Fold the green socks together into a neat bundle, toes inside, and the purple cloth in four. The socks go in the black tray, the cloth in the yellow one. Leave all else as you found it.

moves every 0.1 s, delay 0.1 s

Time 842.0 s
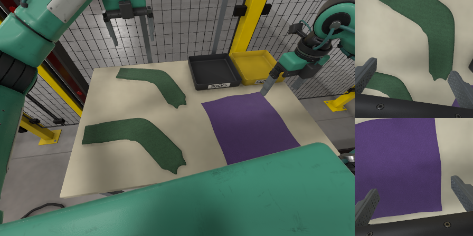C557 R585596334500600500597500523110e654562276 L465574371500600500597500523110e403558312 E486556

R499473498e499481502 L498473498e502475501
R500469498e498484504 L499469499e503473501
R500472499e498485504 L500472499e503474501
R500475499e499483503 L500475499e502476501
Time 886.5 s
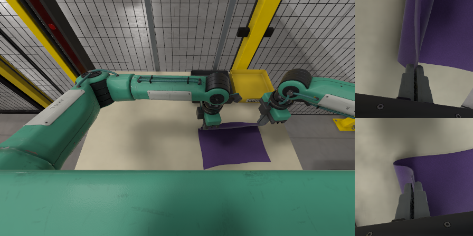C559 R587642319500600494509494401002e656568262 L529640314500600494509494401002e436594327 E500558

R502514454498500500500 L502513454
R502520458498500500500 L502519457498500499500
R502523468498500500500 L501522468
R501523478 L500523479498500500500
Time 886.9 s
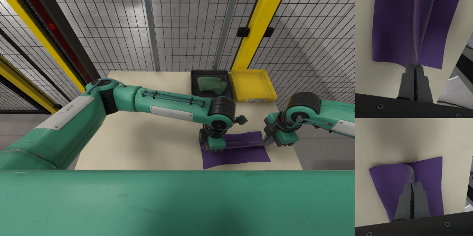C559 R588647299501600492509492401002e659566251 L530645295501600492509492401002e440600324 E500558

R500522486 L500522486
R500519490499500500500 L500519490
R500511493 L500511493
R500503496500500499518 L499503496500500499518
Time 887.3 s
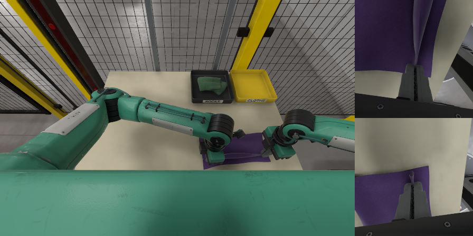C559 R588657292500600490509490401002e659568248 L531655288500599490509490401002e442606321 E500558

R499499497 L499499497
R499499497500500500500 L499499497
R499499497 L500499497
R500499495 L500499495
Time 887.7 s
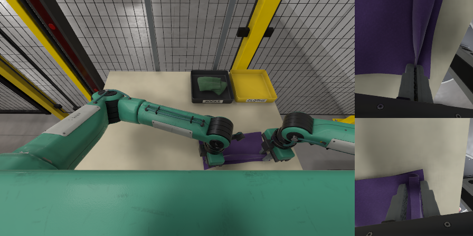C559 R589658291501599490509490401020e659568248 L531656287501599490509490401005e442607320 E500558

R500499489 L500499489
R501498483 L500499482
R501495478 L501496478
R501492478499500500500 L501492479
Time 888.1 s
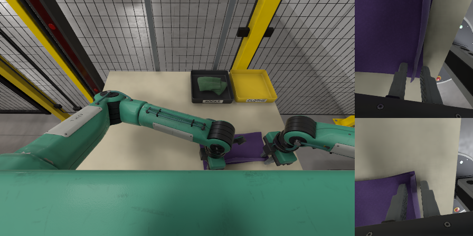C559 R589658287501599490509490401020e660566245 L531656283501599490509490401020e443608320 E500558

R500489486498500501500 L501488486
R500487495498500501500 L500487495
R499490499498500501500 L499491499
L499496499
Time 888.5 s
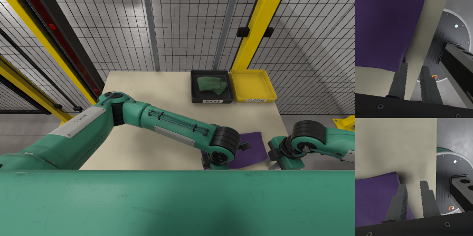C559 R590654281500599488510488401020e661563240 L532652277501599490509490401020e446608320 E500558

hold
hold
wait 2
L499500500
hold
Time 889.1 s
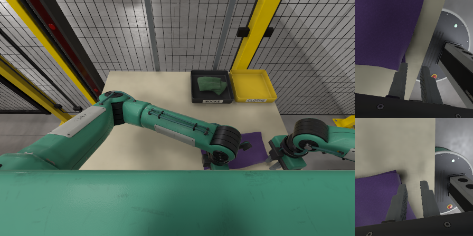C559 R590653281499599487509487401020e661563239 L532651277501599490509490401020e446608320 E500558

hold
hold
R499495502501509499500 L491490502500500500505
R499492506502519498503 L482480506501500500514
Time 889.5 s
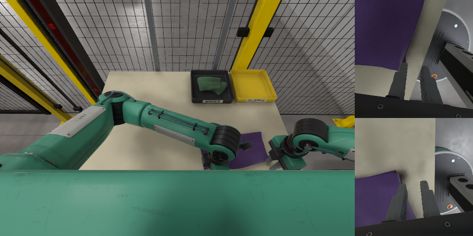C559 R589653281499599487508487401020e661563239 L531650277501599490509490401023e446608320 E500558

R499490510502527497500 L473471510
R500491513502532497503 L467468512501500500510e473473514
R500494516502535498500 L461470514502500501500e465471514
R500498517502535499500 L457477515502500501509e458477508
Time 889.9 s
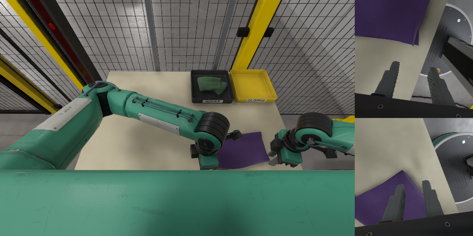C559 R590649286498600490467490406026e661562239 L520638282501600491509491401044e437601324 E500558

R500499518502535499500 L453486516
R500499518502534498504 L451493516501500500509
R499500517502534498500 L450496517
R500503516502535498500 L451497517501500501509
